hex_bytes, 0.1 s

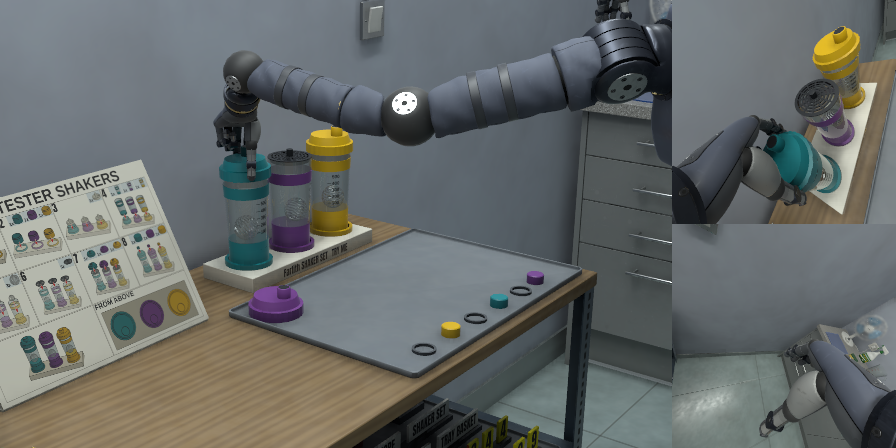R 570 289 2205, 0 100 0, -22 0 98, 96, tips 15 -12 123, 21 106 124, 4 106 125, -13 107 122, -28 104 102. L -167 517 1913, 0 100 0, 24 0 -97, 88, tips 15 5 124, 24 -98 125, 6 -98 125, -10 -42 56, -22 -42 51. Base. Camera 738, 0 31 95, 100 0 0

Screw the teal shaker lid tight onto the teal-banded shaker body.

8008008008008008000008008008008008008008008008008008008008008008008057FF7E98008008001C780085D7F38007CC8008007CC800800800800800800800800800800
